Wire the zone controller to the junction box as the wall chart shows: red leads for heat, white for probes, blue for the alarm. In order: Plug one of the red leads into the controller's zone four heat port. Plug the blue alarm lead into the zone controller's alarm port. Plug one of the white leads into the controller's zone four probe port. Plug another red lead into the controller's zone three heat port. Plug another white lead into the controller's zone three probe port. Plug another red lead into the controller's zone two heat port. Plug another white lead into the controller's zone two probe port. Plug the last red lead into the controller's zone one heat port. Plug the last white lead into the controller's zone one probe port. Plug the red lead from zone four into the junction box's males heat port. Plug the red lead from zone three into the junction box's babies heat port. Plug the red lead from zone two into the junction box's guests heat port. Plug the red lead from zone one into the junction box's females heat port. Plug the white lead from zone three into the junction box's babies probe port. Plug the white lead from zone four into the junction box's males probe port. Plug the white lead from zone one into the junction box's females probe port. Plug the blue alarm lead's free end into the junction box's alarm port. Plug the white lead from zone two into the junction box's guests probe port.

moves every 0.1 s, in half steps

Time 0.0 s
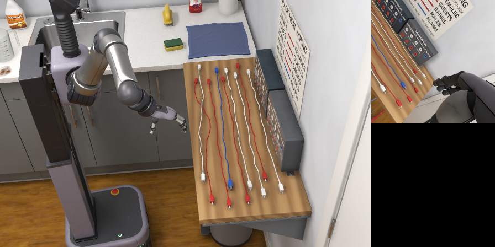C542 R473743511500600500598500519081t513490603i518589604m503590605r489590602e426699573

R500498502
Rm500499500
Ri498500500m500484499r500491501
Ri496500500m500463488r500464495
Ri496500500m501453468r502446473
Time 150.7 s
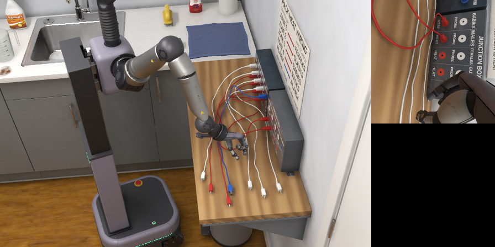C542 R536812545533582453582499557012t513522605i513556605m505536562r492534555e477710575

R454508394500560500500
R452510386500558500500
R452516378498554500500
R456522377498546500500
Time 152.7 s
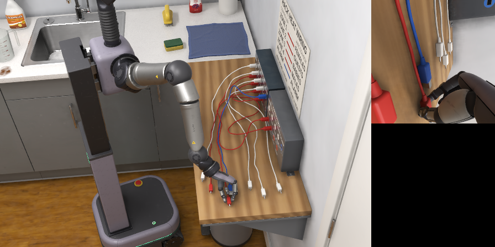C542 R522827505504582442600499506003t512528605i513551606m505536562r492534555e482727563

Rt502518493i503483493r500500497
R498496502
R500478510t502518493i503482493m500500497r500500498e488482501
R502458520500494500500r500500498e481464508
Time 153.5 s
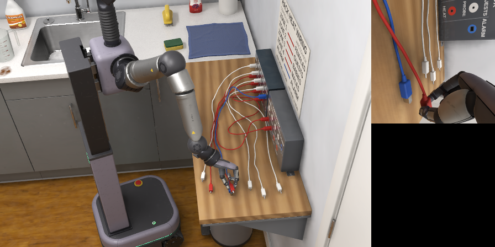C542 R525817514515582444597499525002t512530604i513550606m506537556r492534550e477717565

R532480569500440500500
R531486567502440500500m500501498r500501498
R531490563502442500500
R528492561500442502500
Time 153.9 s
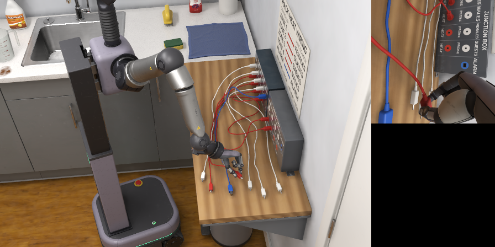C542 R532815526534582453582499557002t512530604i513550606m506538553r492534548e476716566

R530492559500442500500
R530492561500440500500t503517494r500501499
R532492560500440500500
R532492558500442500500
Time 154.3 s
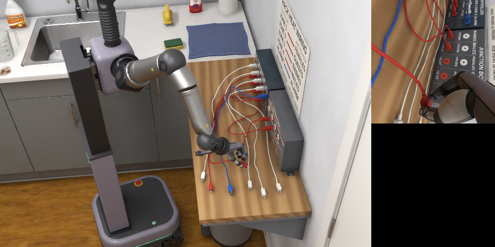C542 R538813537548582467557500582002t512530605i513550606m506538553r492535547e478717566

R534492560500442500500
R536492562500442500500
R541496565500440500500e528530506
R547502565502442502500e532540505
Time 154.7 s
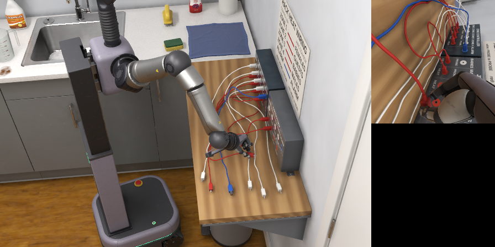C542 R544812548556582486524500597002t512529605i513550605m506538553r492535547e483721568

R563516560500446500500
R577530550500454500500
R582530535500470500500
R572522521
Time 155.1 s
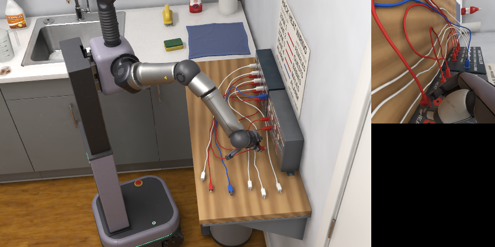C542 R557817557557582502496500600002t513529605i513550605m506538553r492535547e491733570

R545510510
R520502506
hold
hold
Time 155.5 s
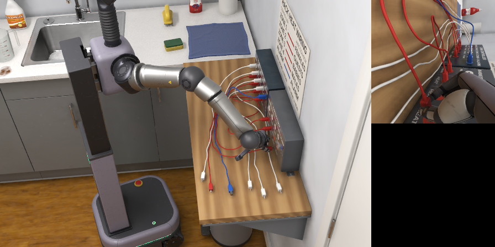C542 R563818558557582504494500600002t513529605i513550605m506538553r492535547e493739570

hold
R500496500
R502496500
R506496499
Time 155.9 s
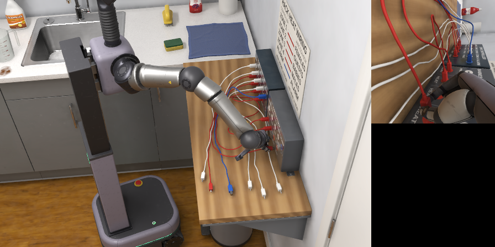C542 R563818558557582504494500600002t513529605i513550606m506538553r492535547e493739570

R508496500
R511496502
R513496503
R515498503
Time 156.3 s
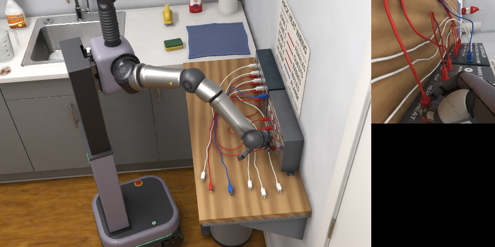C542 R566818558557582504494500600002t513530605i513550605m506538553r492535547e494741570

R517498502
hold
hold
hold
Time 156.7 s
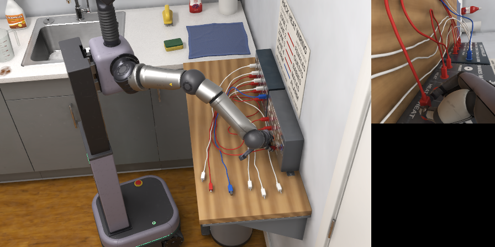C542 R567818558557582504494500600002t514529605i514550606m506538553r492535547e495743571

hold
R509500502500498498500t501521491i503479490r500501500
R511500502498496498500t503531484i506470483
R515500503496492499500t504533482i506468481
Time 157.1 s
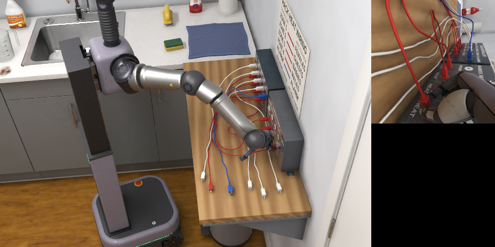C542 R567818558557582504493500600001t514530604i515550605m506538553r492536547e495744571

R519500504494490499500
R524498505491488498500i506468481
R528500504489488498500t503533482
R530500506
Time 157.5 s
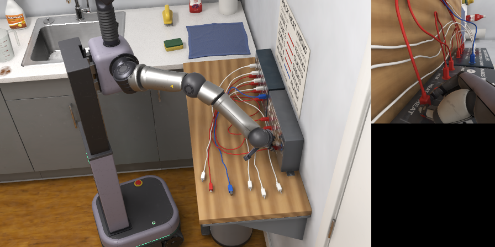C542 R569818558556583504485505599001t516531604i514550605m506538553r492536547e496747571

R526502504495494497500
hold
R521502503
hold
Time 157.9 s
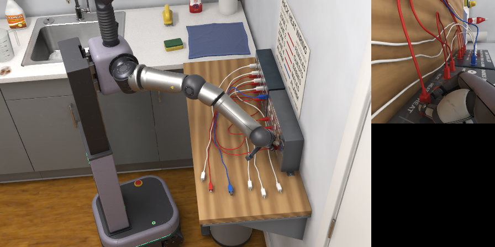C542 R569817558557582505483506598000t519532604i513551606m506538553r492536547e497750572

hold
hold
R513502503502506500500t499517493i503482493
R507500503506510499500t499500500i500499500
R502500502508514498500t500498500i500501500
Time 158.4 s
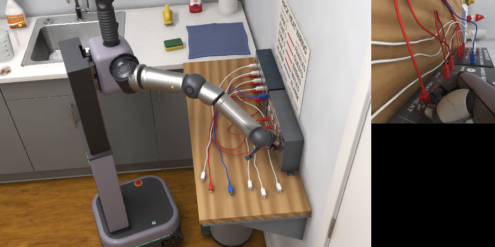C542 R570817558557582504485505599001t520531604i515552606m506538553r492536547e496749572

R496500501508514500500t499497500i499502500
R490498502508512500500t499497500i499503500
R486490501506510501500t498494500i499504499m500499502r500499502
R470472494504512499500t496494500i499503499m500499506r500499504
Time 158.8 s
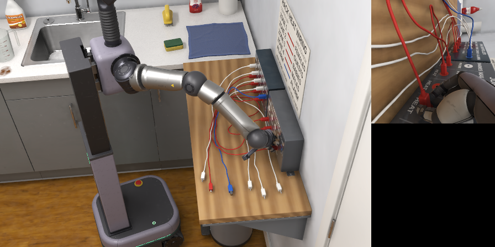C542 R569817558557582504494500600008t518526604i513556606m506537554r492536548e496745571

R450456487502518500500t495496500i499501499m500498506r500499504e467416489
R429456477500532500500m500499506r500499505
R415466468500548500500i500499500m500500504r500499504
R412482464500558500500r500499504
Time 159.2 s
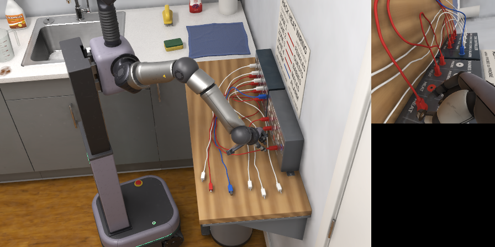C542 R557810553557582492515499599011t514523604i512557605m506536561r492534553e488729569

R416494464500562500500t499499500
R422500464500562502500m500501501
R427502465500562502500
R431504466498562502500e467458507
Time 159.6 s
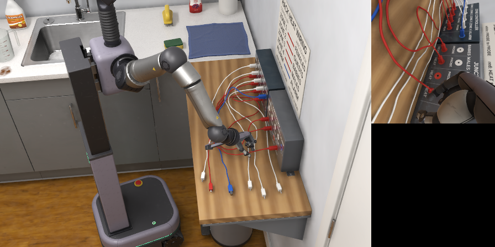C542 R544810546550582472550499586012t513522604i513556605m506537562r492534555e479717568

R431504468498562502500e488466527
R433504468498564502500e503474542
R435504467500564500500e505480540
R437506465498564500500
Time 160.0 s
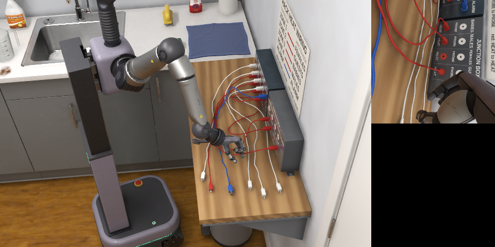C542 R532811539536582455579499561012t513522604i513556605m506537562r492534555e477711574

R434506462498562500500
R432506460498562500500
R429508459500564500500
R424512454500564500500
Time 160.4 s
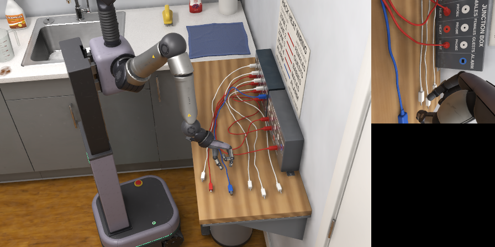C542 R521813533519582446595500532012t513522604i513556605m506537562r492534555e479710579

R421520448500560500500
R428530446498544500500
R446538451498526500500
R468532468
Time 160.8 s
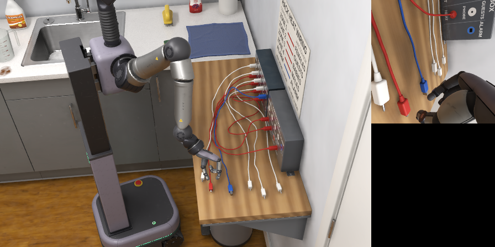C542 R508819523502582443600500503012t513522604i513556605m506537562r492534555e482714578

R484516485
hold
R498498502
hold
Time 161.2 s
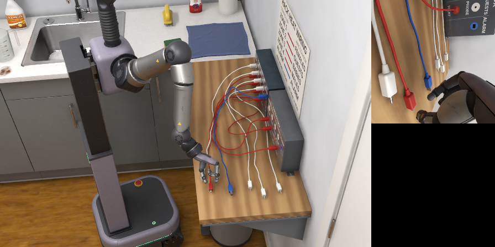C542 R507820521502582442600500503012t513522604i513556605m506537562r492534555e483716576

R500502502
R499518504500502500500
R498532509500504500500t499503500i500497500
R498540509t499504500i500496500
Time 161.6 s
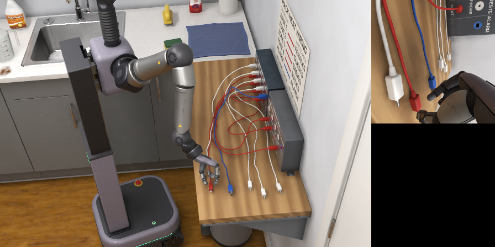C542 R506823522501582442600500501010t513523604i513555605m506537562r492534555e485718575

R500536508500504500500t500504500i500496500
R499524504t500504500i500496500
Ri500496500
R498502502t500503500i500495500
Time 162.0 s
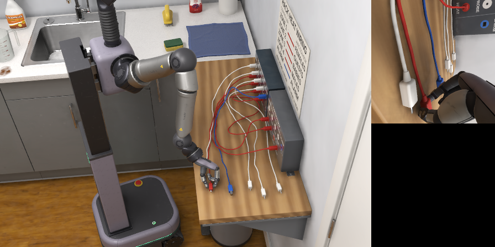C542 R506827522500582442600500500005t512527604i513551606m506537562r492534555e487722574

Ri501497499
Rt501508497i501491496m500500498r500500499
R498496502t502514495i503485494m500500497r500500497
R500478510500498500500t502516494i503485494
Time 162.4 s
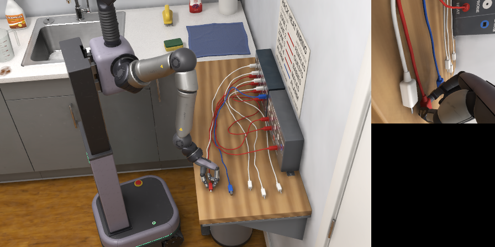C542 R506827523500582443600500500003t513528604i514550605m506537560r492534553e487722574

R507456521500492500500t501510497i501490497m500500497
R522442542500476500500t501506498i500494498r500500498
R538440559500458500500m500500497r500500498e466446522
R548452567500446500500r500500498
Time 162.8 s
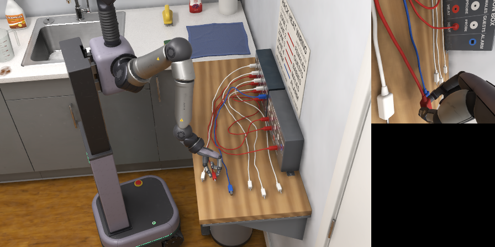C542 R511818530509582443599500516003t513528604i513550605m506537557r492534551e483715579

R552468566500440500500t501507498i501493498m500500497r500500498
R551482562500438500500t501509497i501492497r500500498
R552488560500438500500t502511497i502490497m500500498r500501498
R550490558500440500500t502512496i502488496m500500498
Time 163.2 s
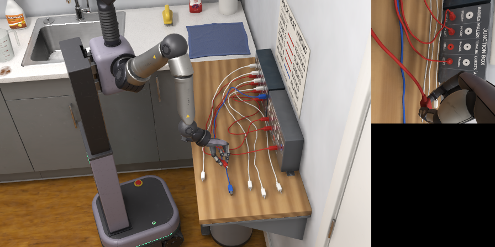C542 R521815541529582450586500551003t513528604i513550605m506537554r492535548e480711579

R548490557502440500500t502514495i502487495r500501499
R545492553502440500500t502515495i502485494m500501499r500501499
R547492553502438500500
R549492553500438500500
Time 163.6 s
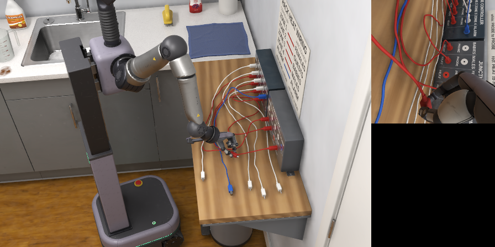C542 R530814550545582465562500578003t513528604i513549605m506538553r492536547e480711577

R549492553500440500500
R550492556500440500500
R552492556500440500500
R558496559500438500500
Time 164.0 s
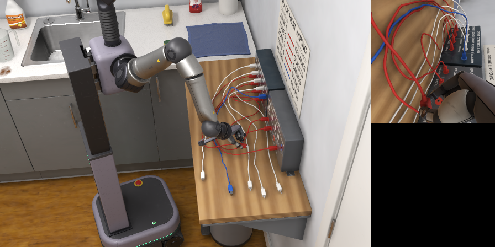C542 R539813560555582483530500595003t513528604i513550605m506538553r492536547e483714578

R567502559500440500500
R579516558500444500500
R589528552500454500500
R588530538500470500500
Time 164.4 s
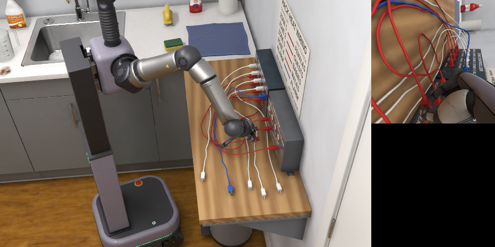C542 R552815569557582499501500600003t513528604i513550605m506538553r492536547e491724580

R577524524
R550512511
R522502505502500498500
Rt501512496i502488495
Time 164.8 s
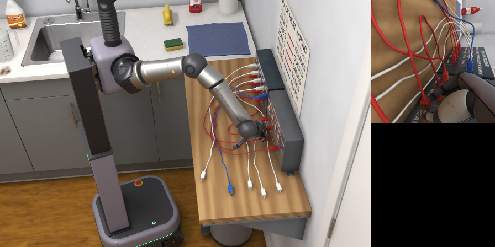C542 R562818572557582503494500600003t513528604i513550605m506538553r492536547e496733581

Rt501507498i501493498r500501499
Rt501506498i501494498
R500498502
Rr500499501
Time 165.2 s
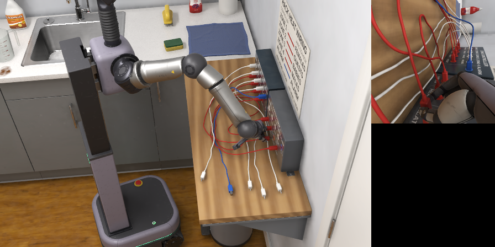C542 R562818572557582504495499600004t513528604i513550605m506538553r492537546e496733581

R502496502500502500500
R504496501e499502494
R509496502
R511498502
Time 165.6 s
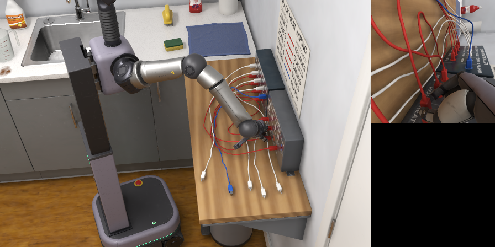C542 R564818572557582503495499600004t513528604i513550605m506538553r492536548e496733581

R513498501
R515498503
R517496502
Rt500508498i501492498
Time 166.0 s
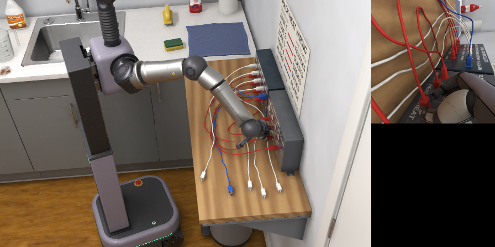C542 R566818573557582503495499600004t514528604i513550605m506538553r492536548e497735581

Rt499509497i501490497
R504500501t499508498i501492497r500501499
Rt500509497i502490496
Rt500511497i502489496
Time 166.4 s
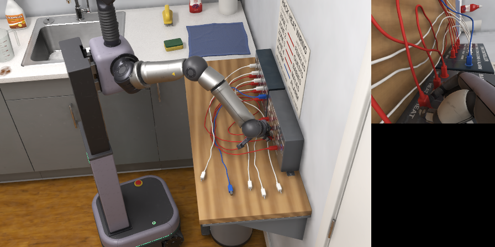C542 R566818572557582503495499600003t514528604i513550605m506538553r492537547e497736581

Rt500516495i503484494
R504498501498500500500t501525489i504475488r500499501
R507498503496496499500t503530484i506470483
R511498502494492499500t502531484i505469482
